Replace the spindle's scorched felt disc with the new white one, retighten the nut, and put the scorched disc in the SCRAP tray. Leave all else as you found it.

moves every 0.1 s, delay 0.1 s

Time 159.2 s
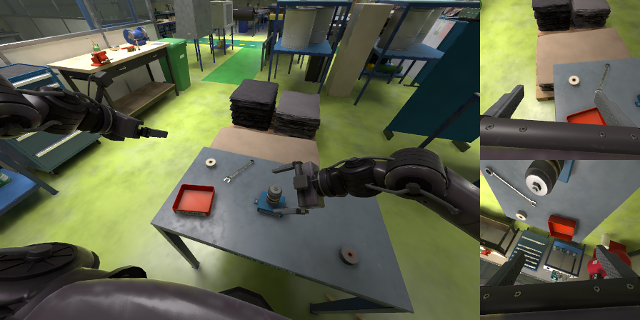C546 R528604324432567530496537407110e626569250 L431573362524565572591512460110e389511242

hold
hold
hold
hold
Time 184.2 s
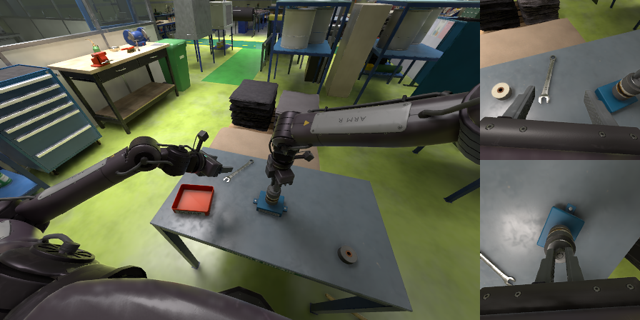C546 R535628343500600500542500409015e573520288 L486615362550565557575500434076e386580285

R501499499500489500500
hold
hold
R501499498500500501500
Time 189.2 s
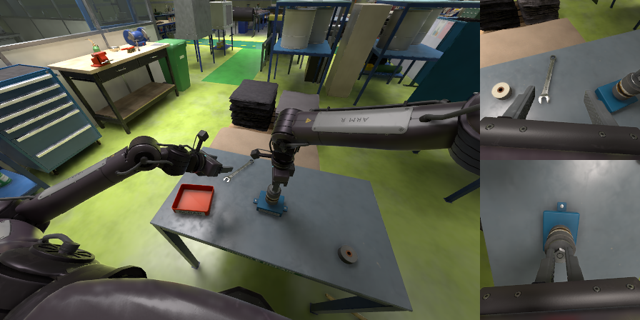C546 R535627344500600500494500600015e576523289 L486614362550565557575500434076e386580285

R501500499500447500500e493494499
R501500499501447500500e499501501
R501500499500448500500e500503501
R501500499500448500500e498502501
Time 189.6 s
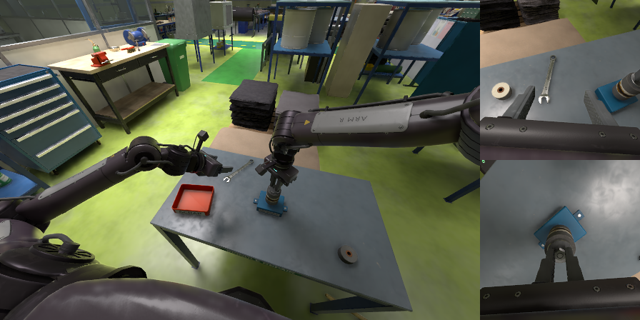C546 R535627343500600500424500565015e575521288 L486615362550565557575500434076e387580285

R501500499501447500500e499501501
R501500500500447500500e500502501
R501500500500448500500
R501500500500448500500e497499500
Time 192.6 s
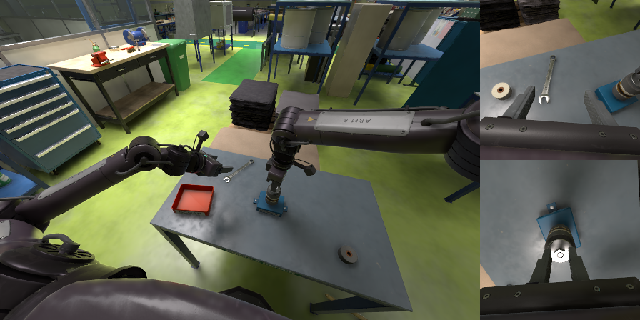C546 R535627343500600500434500425025e581530290 L486614362550565557575500434076e386580285

R501500499500553500500
R501500499500553500500
R501500498500552500500e499505502
R501499498500552500500e497499501
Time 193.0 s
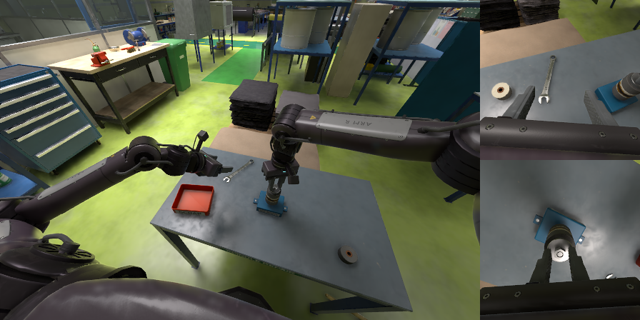C546 R535627343500600500400500495025e583534291 L486615362550565557575500434076e386580285

R500499498500553500500e496499501
R500500498500553500500e497500501
R501499499500552500500e497502502
R501499499500552500500e497502502
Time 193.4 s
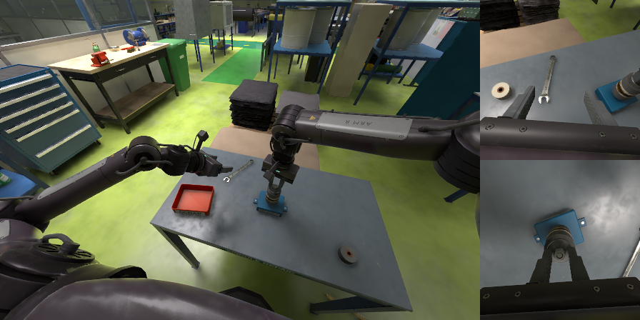C546 R535627343500600500427500568025e583534291 L486614362550565557575500434076e386580285

R501500498500553500500e499503501
R500499498500553500500e497500501
R501499498500553500500e497500501
R501499499500553500500e497500501
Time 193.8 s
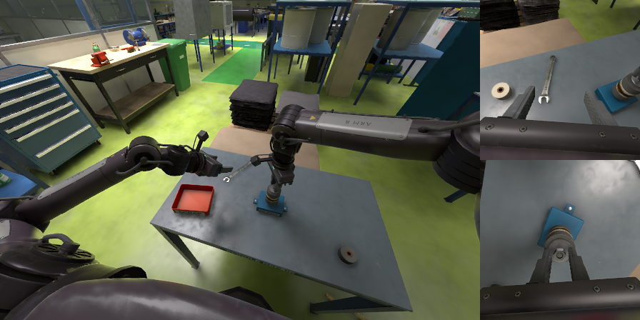C546 R535627343500600500499500600025e583534291 L486614362550565557575500434076e386580285

R501500499500552500500e497500501
R500499499500552500500e498501501
R500499498500553500500e498501501
R501499498500553500500e499503501
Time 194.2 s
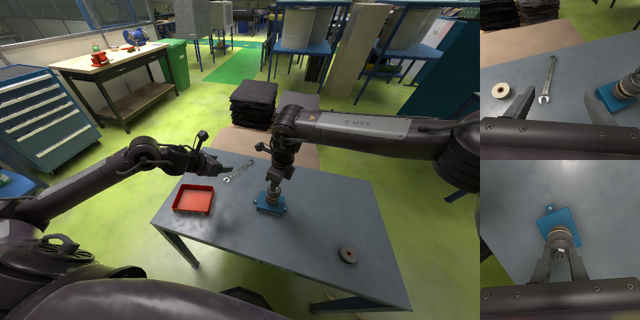C546 R535627343500600500564500577025e583534291 L486614362550565557575500434076e386580285

R501500498500553500500e498501501
R501500499500549500475
R500499499500531500500
hold
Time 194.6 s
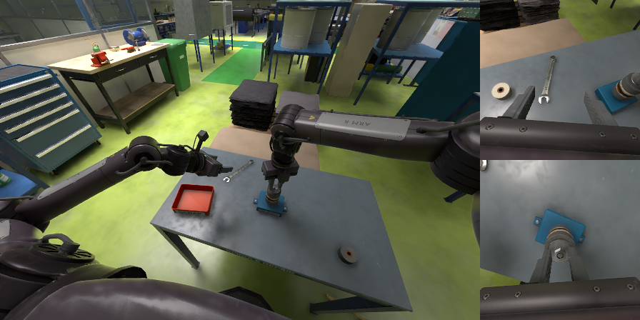C546 R535627343500600500599500511023e583536291 L486614362550565557575500434076e386580285

R501499498500502501500
hold
hold
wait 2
R500499498500477500500e494492500
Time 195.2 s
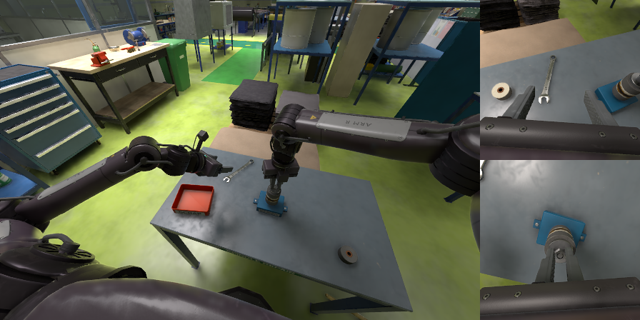C546 R535627343500600500600500509015e583536291 L486614362550565557575500434076e386580285

R500499498500455500500
R501499498500448500500
R501499498500447500500e491486498
R501499498500447500500
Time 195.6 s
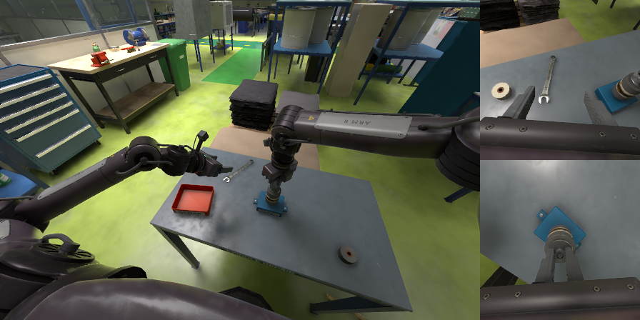C546 R535627343500600500574500567015e581530290 L486614362550565557575500434076e386580285

R501499498500448500500
R501499499500448500500e489487498
R501499499500447500500
R501499499500447500500
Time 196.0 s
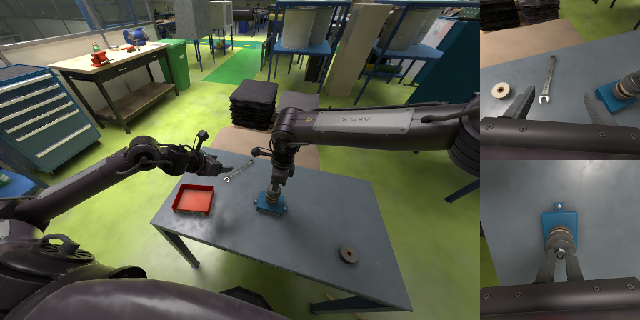C546 R535627343500600500504500600015e577523289 L486614362550565557575500434076e386580285

R501499499500447500500
R501499499500448500500e496497500
R501499499500448500500e500503502
R501499500500447500500e499502501
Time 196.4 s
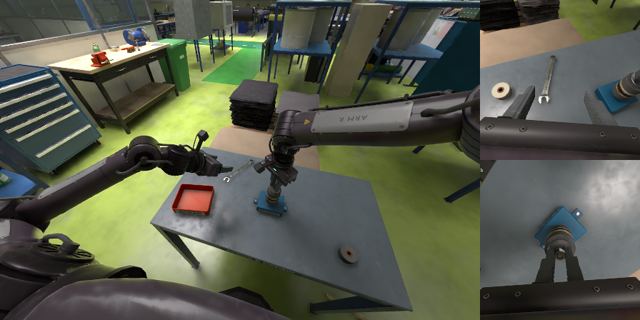C546 R535627343500600500438500578015e575521288 L486614362550565557575500434076e387580285

R501499500500447500500e499502501
R501499500500447500500
R501499500500447500500e497499500
R501499500500448500500e500503501
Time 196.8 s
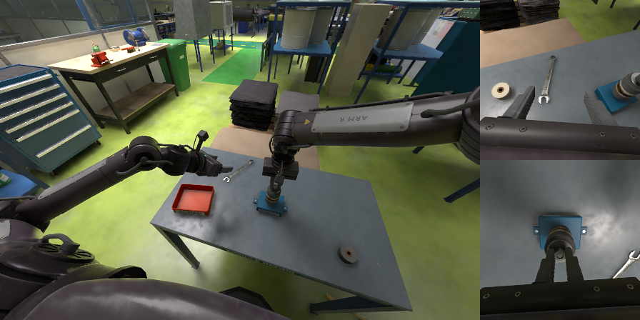C546 R535627343500600500400500499015e574520288 L486614362550565557575500434076e386580285

R500499500500448500500e500503502
R500499500500447500500e498501501
R500499500500447501500e498501501
R500499499500447501500e499501501
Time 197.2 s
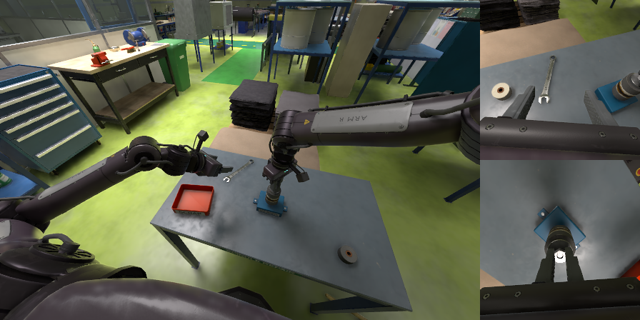C546 R535627343500600500431500428015e574520288 L486614362550565557575500434076e386580285

R500499499501447500500e500502501
R500499499501447500500e499502501
R500499499500447500500e498501501
R500499499500447500500e498501501
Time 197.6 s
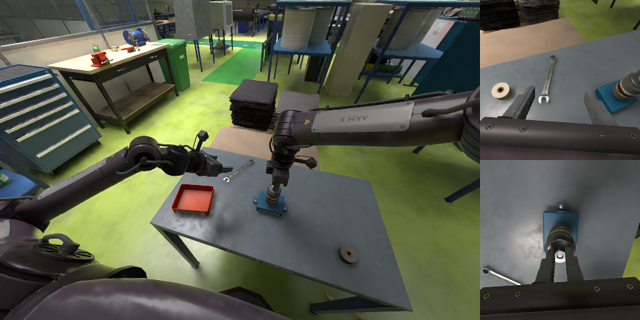C546 R535627343500600500505500400015e574520288 L486614362550565557575500434076e386580285

R500499499500451501500
R500498499500470501500
R500497498500490500500
R500497498
